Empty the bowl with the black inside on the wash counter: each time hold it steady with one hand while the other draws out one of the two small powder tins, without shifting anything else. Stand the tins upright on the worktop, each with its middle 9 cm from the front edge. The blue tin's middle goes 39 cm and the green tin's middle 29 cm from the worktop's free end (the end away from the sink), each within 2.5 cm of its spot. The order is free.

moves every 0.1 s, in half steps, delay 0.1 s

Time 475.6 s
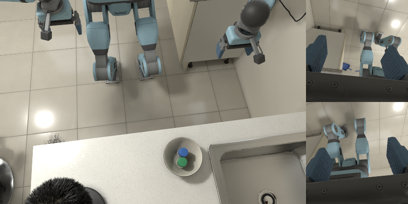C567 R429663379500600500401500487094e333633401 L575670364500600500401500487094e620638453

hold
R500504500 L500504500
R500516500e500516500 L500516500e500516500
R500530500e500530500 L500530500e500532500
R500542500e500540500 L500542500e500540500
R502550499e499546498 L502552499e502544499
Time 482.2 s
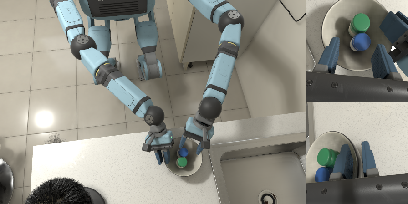C567 R517725278523553419407536498012e436697386 L540717289471576442407491535057e586686411

hold
R500502500500500500497
hold
hold
R499502498500500500506 L493506490500500496500
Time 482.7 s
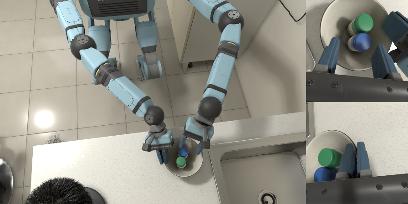C567 R517725278523553419407536497006e436697386 L540717289471576442407491535057e586686411

L486512482499500492500
L479522477499500487500
L481532473499498487500
L485536481
L493534490499500498500
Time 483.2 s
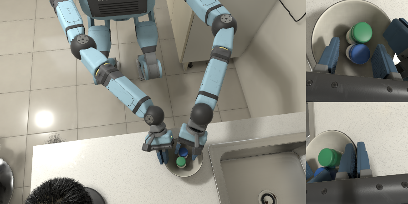C567 R517725278523553419407537497006e436697386 L536721285477578442406499535057e578687406

L500524496
R500502500 L498516496
L499508498
hold
hold
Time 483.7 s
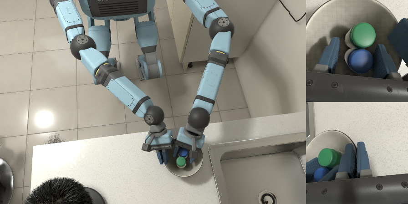C567 R517725278523553419407537497006e436697386 L535727283478578442406500535057e577690405

L499500498500500500475
hold
hold
hold
hold
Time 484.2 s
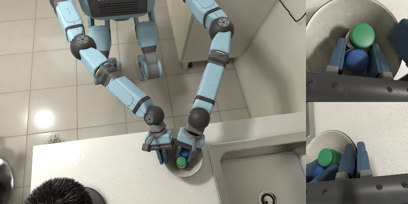C567 R517725278523553419407537497006e436697386 L535727283478578441406499534037e576691405

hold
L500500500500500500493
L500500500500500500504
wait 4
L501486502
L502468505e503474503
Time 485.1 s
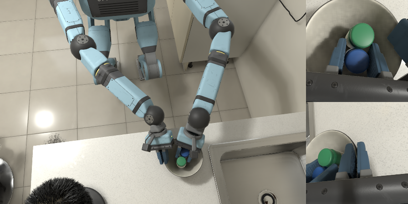C567 R517725278523553419407537497006e436696386 L535727283478578441406499534036e577690405

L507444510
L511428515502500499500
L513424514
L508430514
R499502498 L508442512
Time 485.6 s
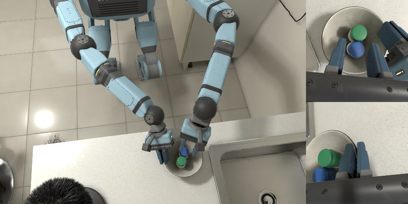C567 R517725278523553418407537497006e436697386 L538710286478578442406500535032e579682407

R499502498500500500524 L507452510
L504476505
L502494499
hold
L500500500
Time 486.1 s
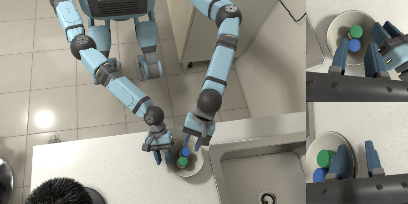C567 R517725278523553418407537497029e436697386 L539701288478578442406500535031e580678409

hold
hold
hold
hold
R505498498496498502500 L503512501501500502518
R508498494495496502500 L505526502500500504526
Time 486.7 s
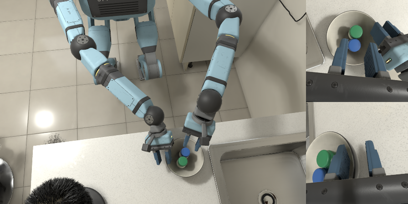C567 R517726278523553418407537497030e436697386 L539701288478578442406500535031e580678409

R510500493495494504500 L511542504499500507500
R508500494495496502477 L511550506500500509500
R503498497496498502500 L511546504501500508500
L508536503501500506500
L503526503500500504500
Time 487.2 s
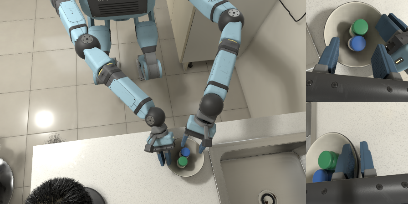C567 R519725276525550417406534492006e440698388 L541712289474577442406494534057e585685410

R500500500500500500497 L503516503
L503508501
hold
R500500500500502500506
hold
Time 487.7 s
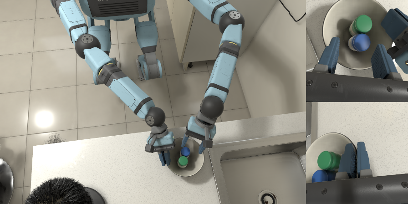C567 R519725276525550417406534492006e440698388 L542716290472576442406492534057e587687411

R500500500 L500500500501500502500
hold
hold
hold
L494506492499502498500e489492494
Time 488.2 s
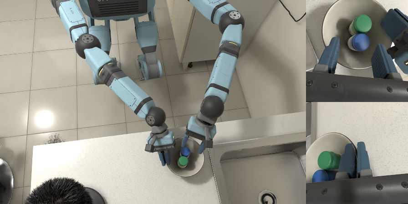C567 R519725276524550417406534493006e440698388 L542716290471576442407491534057e587688411

L487514482500502496500e474496485
L482526475501500493500
L480536476501500493500
L487538482500500496500
L493534490
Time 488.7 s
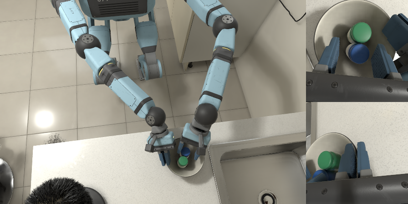C567 R519725276524550417406533493006e440698388 L539721285474578443407495535057e580689407

L498528496
L499518498
hold
L497502499
L498500501499500498473
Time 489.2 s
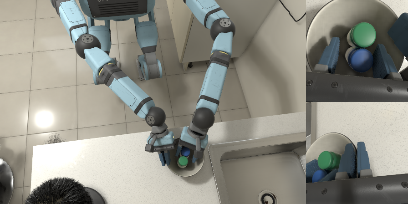C567 R519725276524550417406533493006e440698388 L538727284475578443406495535057e578692406

L500500500
L502500499500500500500
hold
hold
hold
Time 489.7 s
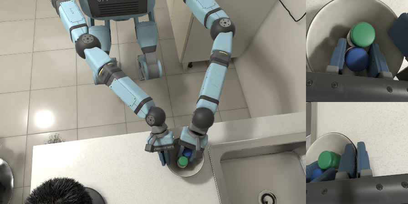C567 R519725276524550417406533493006e440698388 L538727284475578442406496535036e578692406

L501486502500500500491
L504468505
L509442509
L510426513e512456512
L511422515e512456512
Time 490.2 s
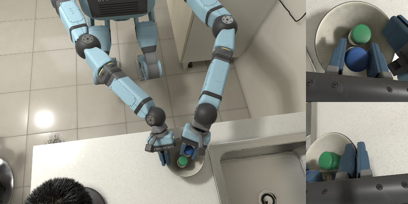C567 R519725276524550417406533493006e440698388 L539718285475578442407496535036e579689407

L511428515e511466510
L510442513e509474509
R500502500499500498524 L509454509e505480506
L504466505e502486504
R497498499 L503480503e501490502
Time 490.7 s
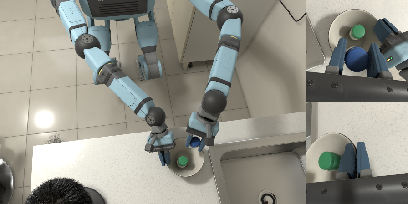C567 R519725276524549417406534493006e440698388 L541701288475578442406496535036e582680410

R491488500 L503492501e501496502
R481470502 Le500498500
R463450506503498501500
R448436510 L496498502
R430438520505500502500 L485502500
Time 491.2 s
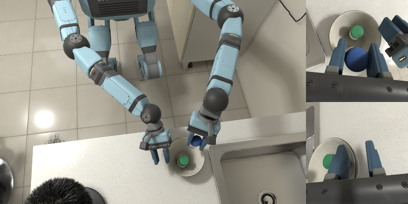C567 R515719277525550417406534492030e431692384 L542700289475578443406496535036e582679410

R417450530508498503500 L470504496
R406464535511498504500 L444510492
R403474539512498503500 L423512490497500499500e464496483
R405480542513496505500 L411516492e456494480
R404484545514496507500 L406516491497500499500e447494475
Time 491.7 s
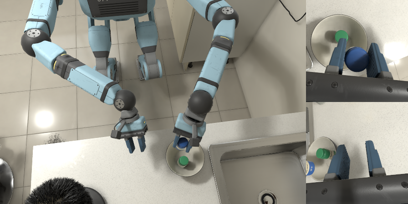C567 R493706285524556421405532494030e398679378 L530702287475578442406496535036e577678407

R404486545514498507500 L404516490498500496500
R403488543513498505500 L404516490
R403486543513496505500 L404520490497500499500
R403488543514496507500 L406526491
R404486545514498507500 L413536493497500499500e439510481
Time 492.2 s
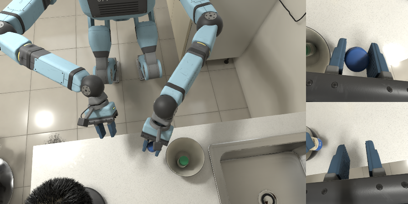C567 R464702299523567430404527494030e369673381 L501707285477577440406499535036e561679401

R406486544513498505500 L421546494e442514484
R406486544513496505500 L441552496e457522486
R407486542513496505500 L460556498e474526492
R416488538513498505500 L476550500e484522494
R426490535511498506500 L481542502
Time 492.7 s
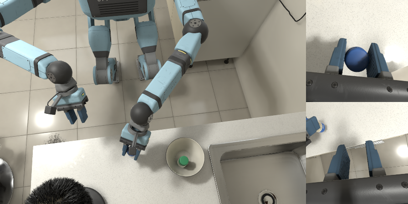C567 R438698311522576439403523494030e345671391 L485721283477576440406500535036e548684397

R439490530509498505500 L487528501
R453492521508498503500 L493520499
R467496515 L497510499
R480498509503500501500
R489498505
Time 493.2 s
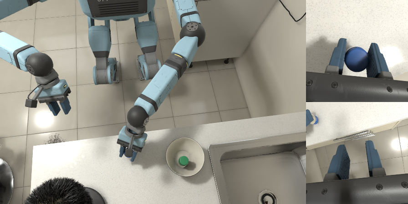C567 R425696317520580444402521494030e333671398 L482727283477576440406500535036e545688396

hold
hold
hold
L500508500
L500516500
L500518500
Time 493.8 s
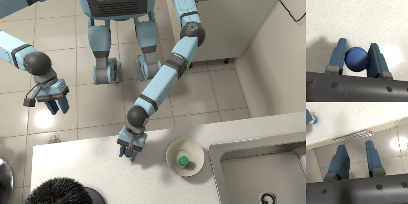C567 R424696318520581444402521494030e332671398 L482728284477576440406500535036e545688396

L500512500500500500520
L500506500
hold
hold
hold
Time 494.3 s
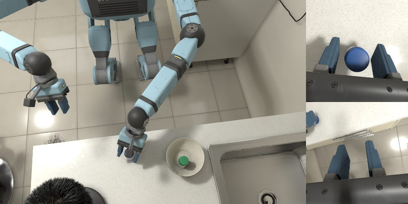C567 R424696318520581444402521494030e332671398 L482730283477576440406500535056e546689396

hold
L502488505
R502500499 L505470511
R515502495 L516448517
R533506490497502497500 L526436519498504501500e541458512
R556510484492504497500 L555442510496506502500
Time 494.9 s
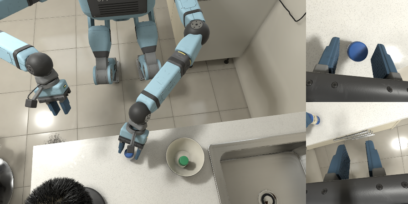C567 R425696317520581444402521494030e333671398 L484724286477576440406500535056e549686397

R575514477488504497500 L579456500495510502500
R591516473487504495500e567496463 L593474493493512503500
R596518470487504495500e576496464 L595484488493512503500
R596516470484506494500 L593488487494512505500
R596516470484506494500 L595490486494512505500
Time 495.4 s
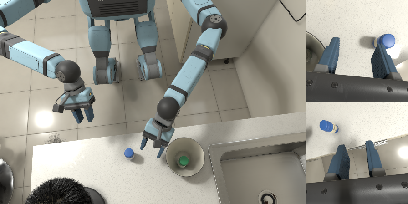C567 R448700310521572434403524496030e348670389 L507712285469572438410500545056e566683402

R596516470486504493500 L594494484493512503500e545522517
R597516472486504493500 L590498486495510502500e534518513
R595516473484506494500 L578502489495508502500e526516508
R595516473485506496500 L568510489496506502500
R596514470487504495500 L555514491
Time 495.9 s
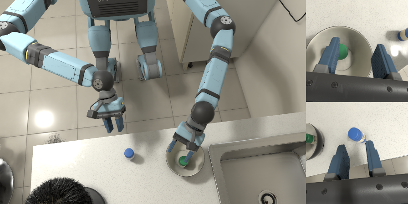C567 R475705302521562424404529497030e372673381 L530712282461567437415500553056e577689406

R596516470486504493500 L541516495
R593518472487504495500 L527514497
R589516473489504496500 L516512497
R582516477492504497500 L508506499
R572514479495502498500
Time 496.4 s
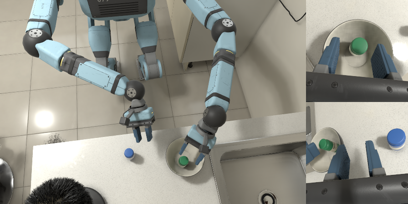C567 R498709295520553418406533498030e400679378 L539715280460567437416500554056e580693407

R556514484 L500498500
R544510487497500499500
R531508491
R520506495
R507502497
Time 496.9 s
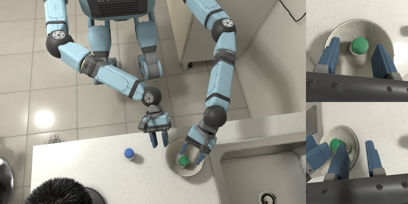C567 R513712291520550416406534498030e418684381 L539715280460567437416500553056e580693407

hold
hold
R500500500
R501502497
R504510489
R508522479
